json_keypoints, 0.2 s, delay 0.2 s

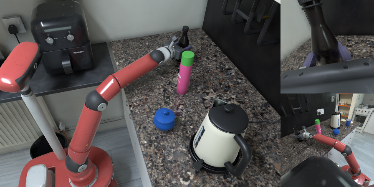R 735 309 998, 88 46 -13, 46 -89 0, 54. Camera 259 -597 1660, 17 67 -72, 97 -25 -1
{"arm": {"points": [630.0, 253.7, 1014.2, 718.1, 341.8, 998.3, 752.6, 275.9, 998.3]}}

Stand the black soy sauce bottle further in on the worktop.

{"arm": {"points": [630.6, 253.6, 1013.6, 714.2, 350.1, 997.3, 757.5, 267.5, 997.5]}}
